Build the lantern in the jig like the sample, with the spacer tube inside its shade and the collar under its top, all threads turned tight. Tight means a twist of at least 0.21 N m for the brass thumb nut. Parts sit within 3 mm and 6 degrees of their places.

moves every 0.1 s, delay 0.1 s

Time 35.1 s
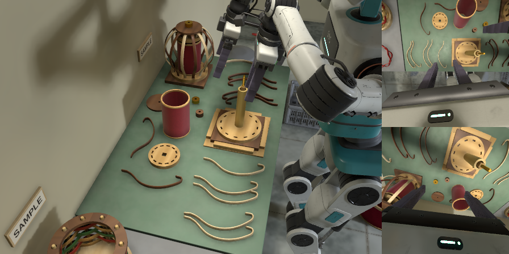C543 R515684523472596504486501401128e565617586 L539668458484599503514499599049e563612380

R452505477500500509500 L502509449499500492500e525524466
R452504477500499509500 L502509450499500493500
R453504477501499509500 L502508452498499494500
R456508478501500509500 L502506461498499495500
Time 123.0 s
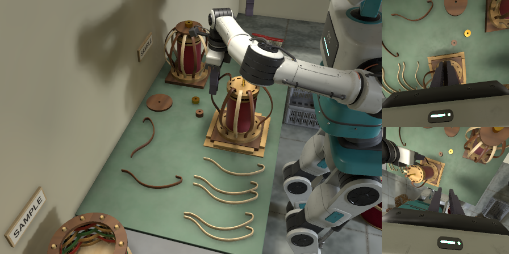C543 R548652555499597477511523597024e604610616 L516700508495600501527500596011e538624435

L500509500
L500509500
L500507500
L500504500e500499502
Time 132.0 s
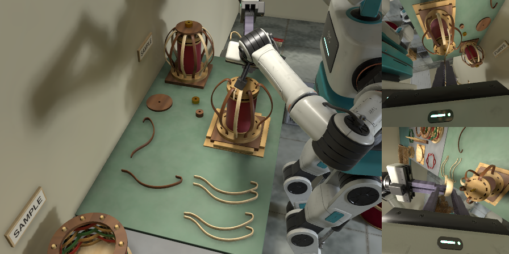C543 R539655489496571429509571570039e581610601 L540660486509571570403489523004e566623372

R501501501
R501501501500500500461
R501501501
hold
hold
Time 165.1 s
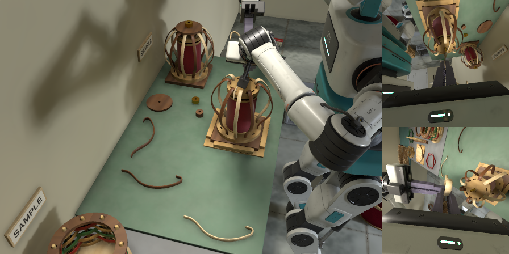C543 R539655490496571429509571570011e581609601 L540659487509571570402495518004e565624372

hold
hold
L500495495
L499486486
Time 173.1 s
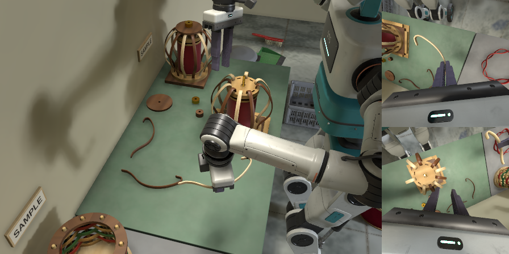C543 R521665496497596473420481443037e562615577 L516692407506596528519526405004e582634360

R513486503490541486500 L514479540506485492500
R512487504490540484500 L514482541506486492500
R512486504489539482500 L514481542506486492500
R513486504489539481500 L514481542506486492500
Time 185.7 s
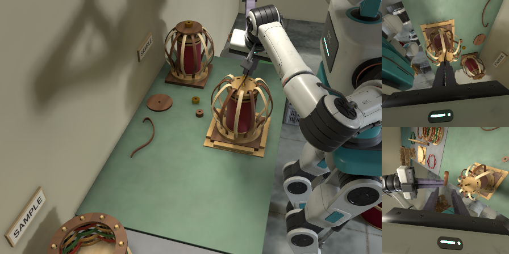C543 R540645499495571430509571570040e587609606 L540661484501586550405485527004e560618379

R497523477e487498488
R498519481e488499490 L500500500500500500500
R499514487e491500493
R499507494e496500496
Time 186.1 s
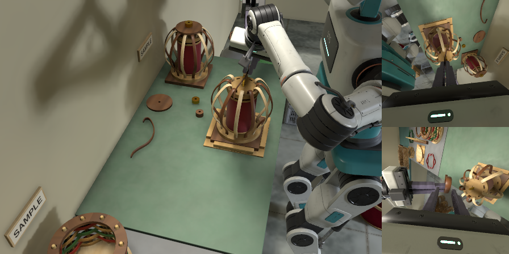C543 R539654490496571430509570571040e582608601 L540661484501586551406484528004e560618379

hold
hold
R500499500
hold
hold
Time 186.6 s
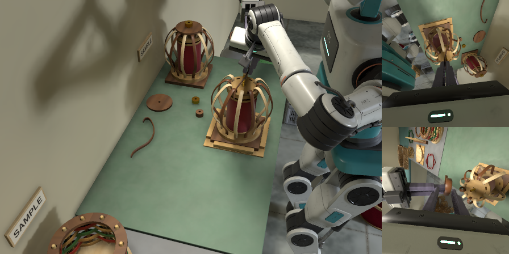C543 R539655489495571430509570570040e582608601 L540661484501586551405484528004e560618379

R500500500500500500460
hold
hold
hold
hold
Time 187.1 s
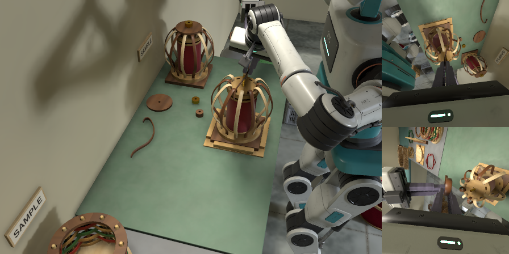C543 R539655490495571430509570571011e582608601 L540661484501586550405484528004e560618379

hold
L500501500501500500520
hold
L500501500500500500500
hold
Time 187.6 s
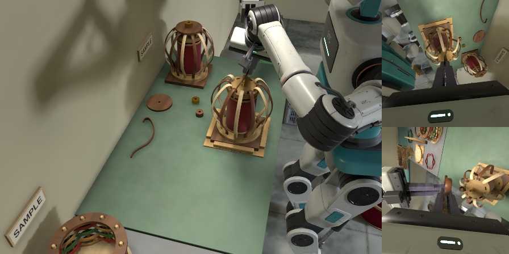C543 R539655489495572430509570571011e582608601 L540661484501586551405484528005e560618379

hold
hold
L500498499
L500488493
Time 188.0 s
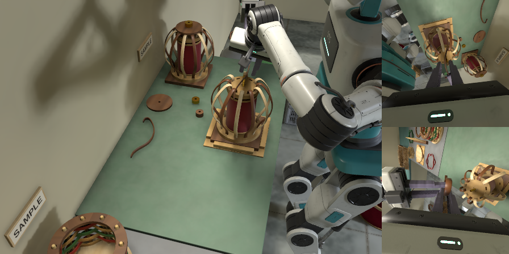C543 R539655489495571430509570570011e582608601 L540661484501586551405484528024e560618379

R500500501500499500500 L497479487
R501498504503496502500 L483488487497500502500
R500496508506492505500 L468505492494500504497e494495508
R500494514510485510500 L460521499493500505500e487497515
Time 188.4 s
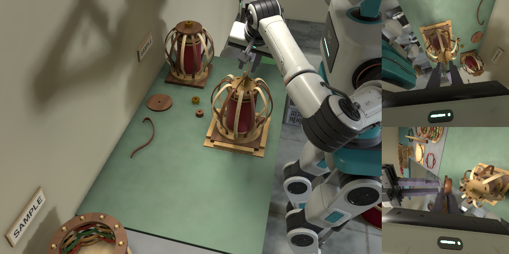C543 R539654491497573432505569573011e581608600 L535656479499587548406483529024e560617380

R501491520514480513500 L457530503493500506500e483502518
R501489524518475515500 L457534505493500506500e482504520
R499487527521470517500 L457535505493500506500e482505521
R498488529522466515500 L457534505493500506500e482506523
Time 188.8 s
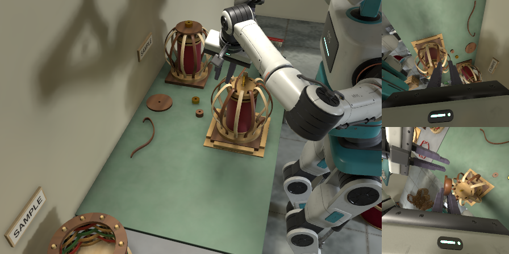C543 R539649502500588453459543581011e580602595 L514671481492592538408479532021e552618389

R497490529521464513500 L457534505493499506500e482507525
R496492528520463511500 L456535506493499506500e483508526
R495494529519462509500 L456535506493500507497e484508527
R494498531517461507500 L457535506494500507500
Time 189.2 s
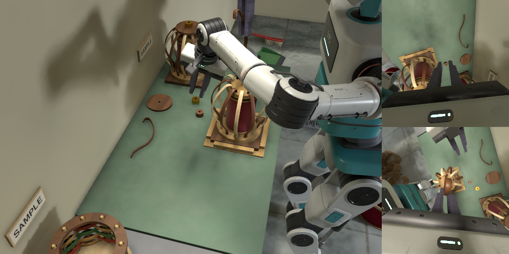C543 R538646513502598480420514558011e577598586 L497684483485595529409476534021e544622401

R493503532514460505500 L458535506494500506500
R493509530511462503500 L460538506494500505500
R493515526509467502500e498508506 L463540507494500505500
R494530518505475501500e497513510 L467543507495499505500
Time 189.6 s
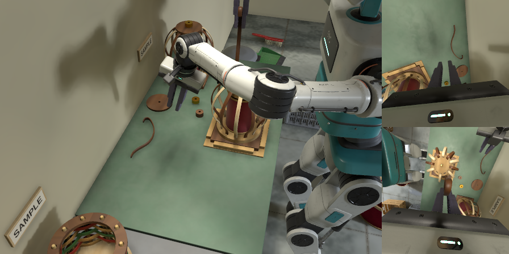C543 R535648526501600500400501506011e575601586 L479700486479596520411473536018e538629414

R495544512502483500500e495520514 L470544507496499505500
R495550508501487500500 L474546507497500504500
R496551506500490500500 L479544507498500503500
R497551505500494500500 L486533505498500502500
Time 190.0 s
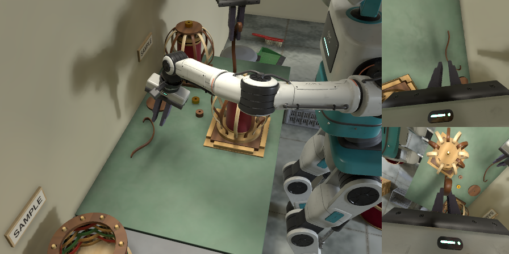C543 R533667531499600504402500480011e572611592 L467720489474596514412470538018e536641427

R498550505499497500500 L492520503499500502500
R499548504 L497509502
R500544503e497517505
R500532502 L500500501
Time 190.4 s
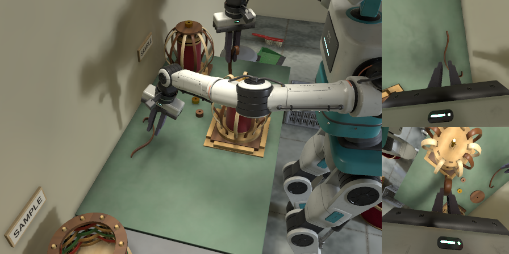C543 R532691533500600504403501476011e570620596 L464727490472595513413469538018e535644430

R500519502500500501500
R500509501
hold
hold
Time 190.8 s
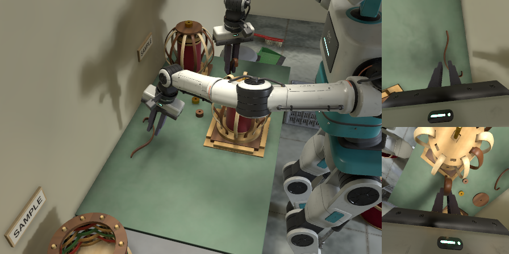C543 R532696534499600504403500476011e570622596 L464727490472595513413469538018e535644430

hold
hold
R501501493 L497509500
R502503485 L495518500
R503504481500500499500 L495521501
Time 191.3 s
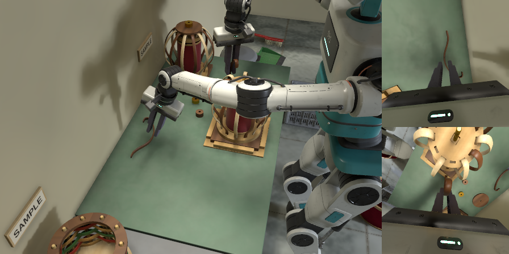C543 R533697531499600504403500476011e569622594 L463731490472595513413469538018e536647432

R503504482 L495518500
R503504487 L496514501
R502505492 L497510501
R501506496 L499506501
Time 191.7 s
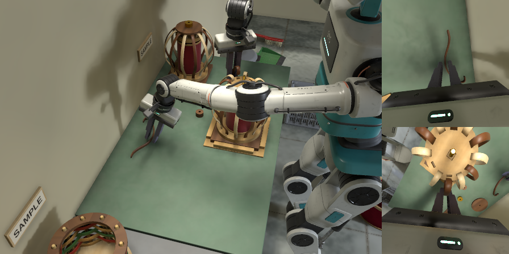C543 R534699525500600504403501476011e566623590 L461738490472595513413469538018e536652436

R500507499
R500507500
R500508500
R500508500
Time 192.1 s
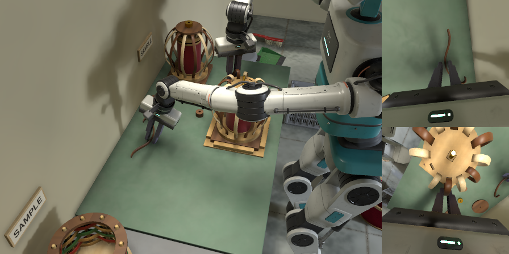C543 R534702524500600504403501476011e565624590 L461738490472595513413469538018e536652436

R500508500
hold
hold
hold
R500502500500500500517 L500500500500500500482
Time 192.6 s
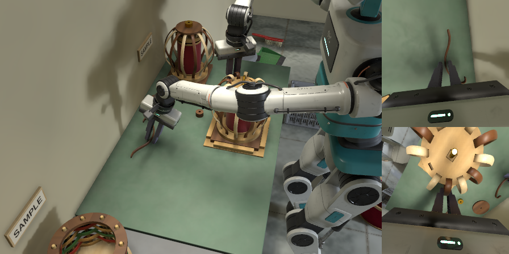C543 R534704524500600503403500476011e565625590 L461738490472595513413469538018e536652436

hold
hold
hold
hold
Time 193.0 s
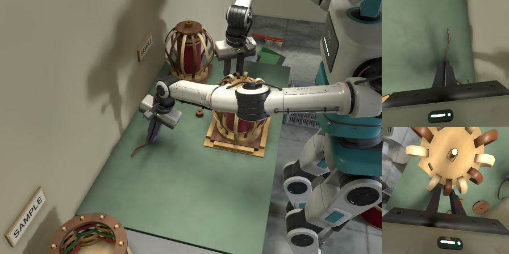C543 R534704524500600503403500476028e565626590 L461738490472595513413469538004e536652436

hold
R500493501 L500493500
R499480502 L500480500
R499466503499501500505 L507466498501500499500
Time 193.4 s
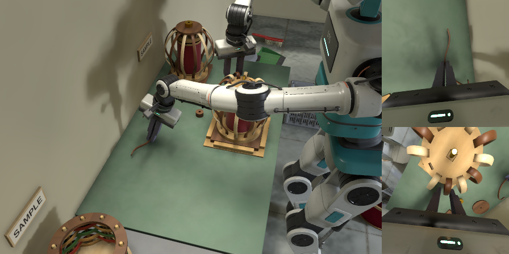C543 R534700525500600503403501476028e565624590 L461734490472595513413469538004e536650435

R499455503498504500500e510478503 L519458495504500497500
R500450501496509500509 L528456491506500496500
R500448498494516499500 L534457489507500495500
R502454494491524497503 L537459489507500495500e510473456
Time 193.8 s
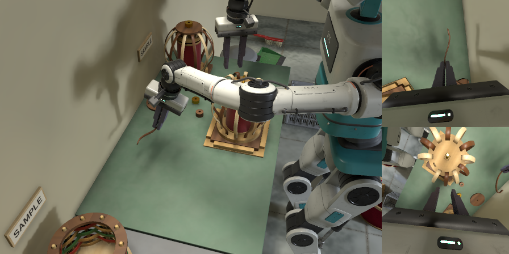C543 R533679525500600497401500490037e570615592 L472715487475595520412470536004e537637417

R504463489488530495500 L538460489507500494500e513476459
R505470485485535494500 L539461489508500494500e516482459
R506474482484538492500 L540462489509500494500e518487460
R506475480483539490500 L542463489509501493500
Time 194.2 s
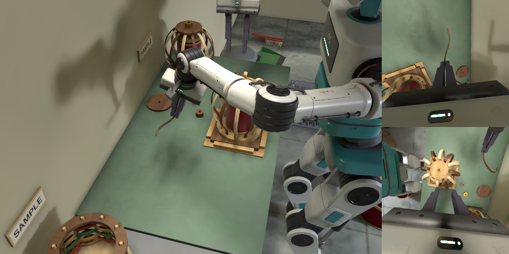C543 R535665519502597475409512539040e576612597 L489698482482593531409472532004e543629399

R506476479483539489500 L543464489509501493500
R506476480483538486500e515497513 L544466489509500493500
R507475481483537482500 L545467489510500493500
R507475481483534479500 L546467490510501492500
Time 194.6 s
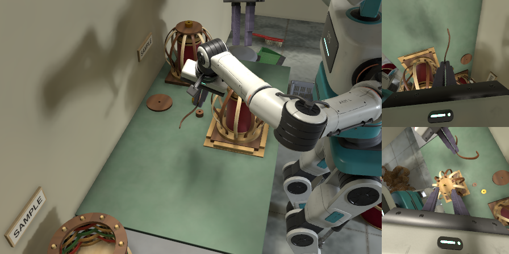C543 R538654510500587451450542575040e582611603 L508683477490589544407476528004e554627383

R506477482484532479500 L546467490510501492500
R504480485486528481500 L546467491511500492500e529501472
R504483488488522485500 L547467493511500492500e529500475
R503488491491516489500 L543469504511501492500
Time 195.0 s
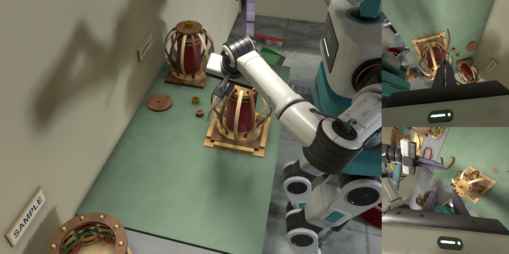C543 R540645503498574433497567574040e586611607 L528668472499582557405482525004e566627370

R501493495494510493500 L537473522513501491500
R499501493497505497500 L526480531512501491500
R498511487 L513489528508501494500
R498519480 L505495519504500497500
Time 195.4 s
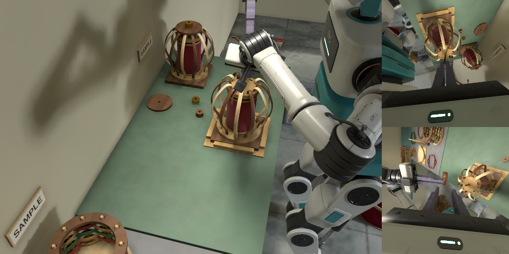C543 R540645499495571429509571570040e587611607 L540660483509572569404489524004e566628370

R497523477 L501498508502500499500
R497522479500500500500
R498517484
R499510490
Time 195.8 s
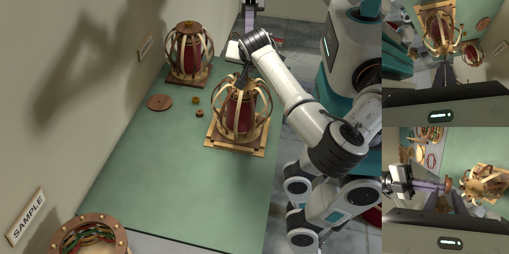C543 R539654490496571430509571570040e581612602 L540659485510571570403489524004e565628371

hold
hold
hold
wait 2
R501501501500499501500
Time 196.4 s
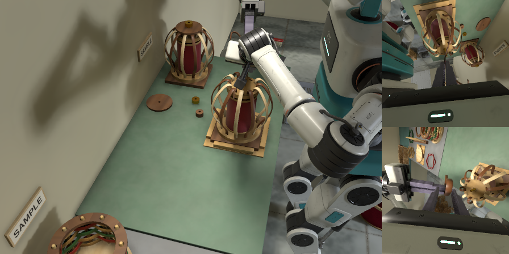C543 R539655489496571429509571570040e580612602 L540659485510571570403489524004e565628371

R501501501499499502460
R501501501
R501501500500499500500
Re501495498
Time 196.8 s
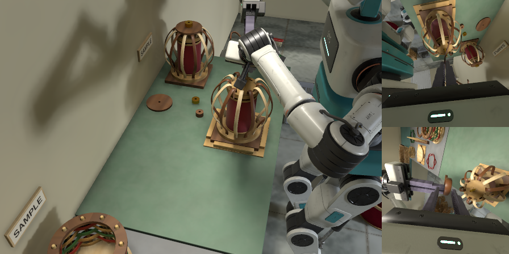C543 R540655490495570429507571570034e580613603 L540659485509571570403489524004e565628371

hold
hold
L500500500500500500519
hold
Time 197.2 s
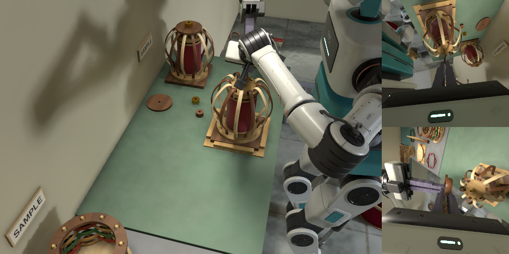C543 R540655490496570429507571570011e581612602 L540659485509571570403489524004e565628371

hold
hold
hold
hold
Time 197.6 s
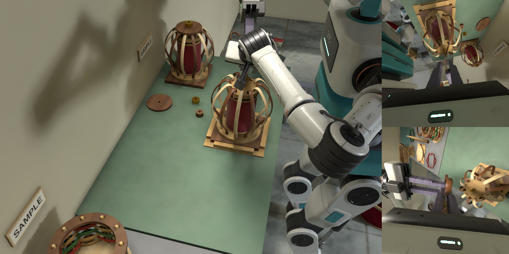C543 R540655490496570429507571570011e581612602 L540659485509571570403489524023e565628371

L500499499
L499492492
R500499501501500501500 L498485483499500500500
R504496505505497502500 L498486470495500501500
R509493510511493503500 L498491459490500501500
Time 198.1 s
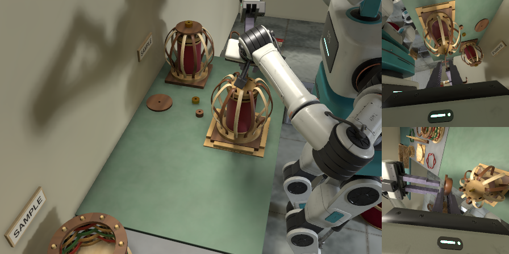C543 R540655491496572431505569572011e581610602 L539655477509573568404489524023e568628369

R515488517518488505500 L500505453485500502500e513494493
R520484524525483506500 L501518451480500502500e510494495
R526483533530477507500 L502524451477500502500e507497496
R530486541533473508500 L501524450477500503500e506496498
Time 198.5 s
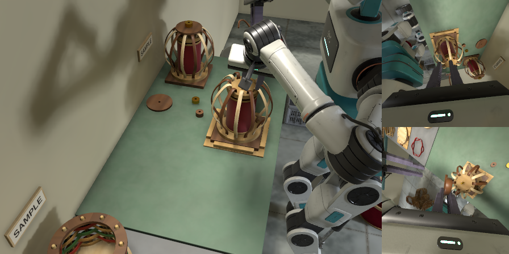C543 R550648503503594466474534590011e582599594 L539661454506590542404494526023e573626366

R530492545531471506500 L501523450477500503500
R528502544527472503500 L502522450477500503500
R521522534519477501500 L501520453478500502500
R514540523511482500500 L500518458481500502500
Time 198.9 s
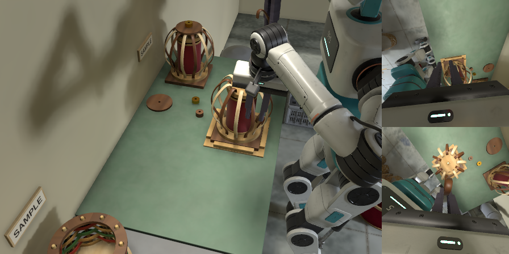C543 R561653519504600501440501580011e584593589 L540670432501599512404498528023e576626364

R508550515505488500500 L500513469486500501500
R505553509501492500500 L500508481491500501500
R504554506499495500500e491519509 L500503492
R503554505499497500500e491518506 L500501498498500500500
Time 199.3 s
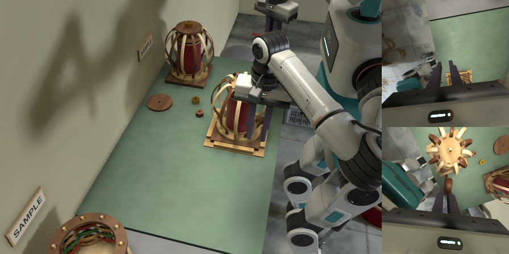C543 R563676524504600504431500572011e580601593 L540673425500600501404500528023e577627363

R504552504e490518504
R504548503
R502535502
R501521501
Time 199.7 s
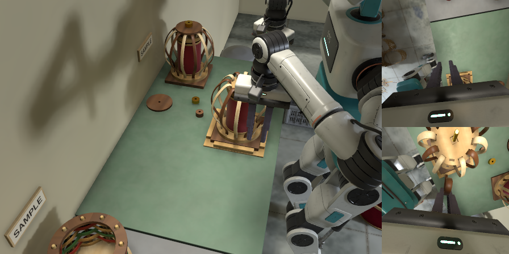C543 R565694525504600504431500572011e575609594 L540673425500600500404500528023e577627363

R501509500500500500500
R501503500
R500500500
hold
hold
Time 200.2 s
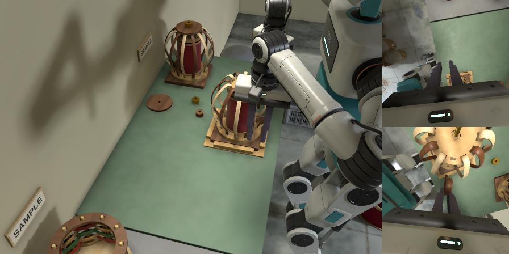C543 R565696525504600504430500572011e574610594 L540673425500600500404500528023e577627364

R494501495
R489503490
R486504487
R487504487
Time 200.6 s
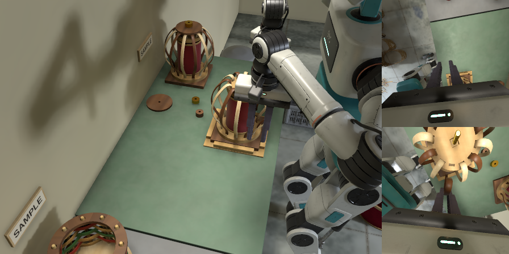C543 R560697521504600504430500572011e571610590 L540673425500600500404500528023e577627364

R490504490
R493505494
R496506497
R499506499
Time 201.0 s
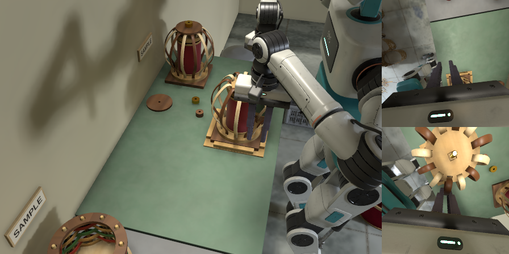C543 R558699518504600504431500572011e568612587 L540673425500600500404500528023e577627364

R500507500
R501508500
R500509500
R500508500
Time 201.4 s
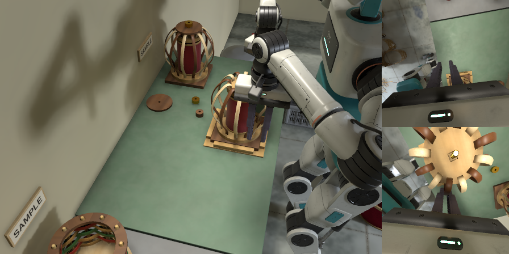C543 R558703518504600504431500572011e567613587 L540673425500600500404500528023e577627364

R500505500
hold
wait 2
R500501500500500500517 L500500500
hold
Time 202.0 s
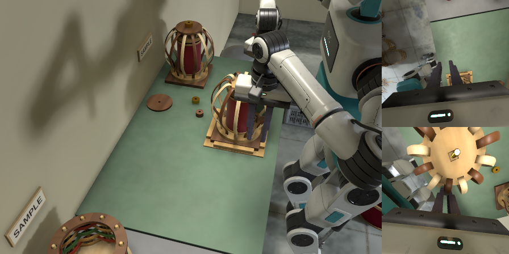C543 R558704518504600504431500572011e567614586 L540673425500600500404500528023e577627363

hold
hold
hold
hold
R500492501 L498500507500498500503
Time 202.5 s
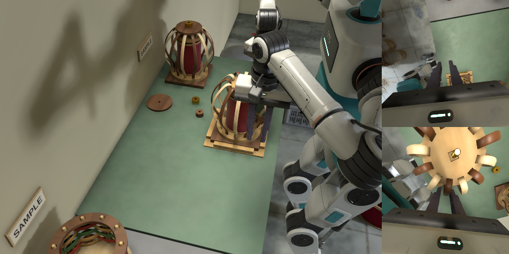C543 R558704518504600504431500572028e567614586 L540673425500600500404500528023e577627363

R501479502e508487503 L493500519500494500500
R502465503500500500506 L488499533500490500506
R502453503 L484498545500487500500e468479529
R502448505500500500510 L482498550500485500510e466477537
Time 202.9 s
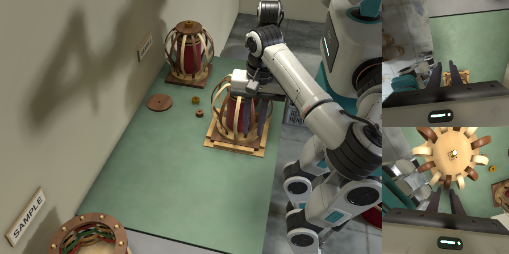C543 R558693519503600504431500572028e572607589 L536673436500600500401500517029e566621372

R501448510 L482497552500484500500e468480539
R500459522499500500500 L482497552501484501503
R500479540 L482497552501484501500
R500494552499500500500 L482498552500484501504
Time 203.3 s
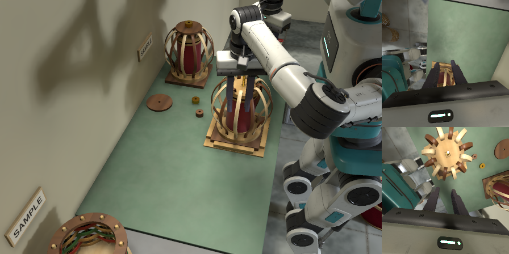C543 R559673526503600502430500572038e582604599 L528672458500600500400500493036e553613392

R500500556499500501500e536519541 L481498553500484501500
R501502555e538520537 L481499552501484501500
R501501555500500501500 L482500551501484501500
R500501554 L482504550501483500504
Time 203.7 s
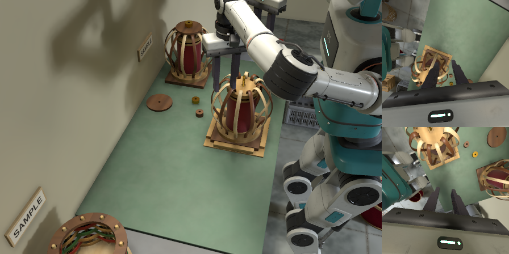C543 R559672550501600500430501572038e599614616 L520671482500600499405500469040e545610414

R499502553 L482508551501483500500
R499502544500500501500 L482514549501483501503e495504552
R500501530 L483521547500483501500
R500500517 L484527543500483501500
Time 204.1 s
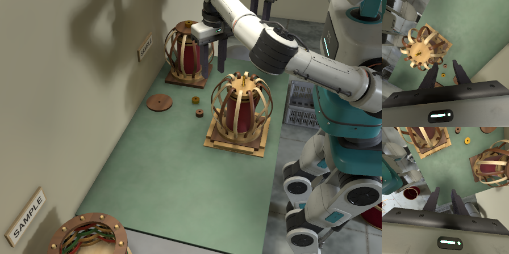C543 R559673571500600499430501572038e612624623 L513676504501600499417500445047e542612438

L485535538501484501500
L487542532501485501505
L489546526501486501500
R500500500 L492550519501488501500
